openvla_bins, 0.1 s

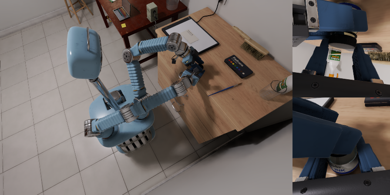R 324 -170 841, 67 -54 52, 73 59 -34, 50. L 319 -186 801, 78 45 43, 30 -87 38, 43. Camera 745, -8 -42 -90

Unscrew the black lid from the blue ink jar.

128 128 128 128 128 128 108 128 128 128 128 127 127 155
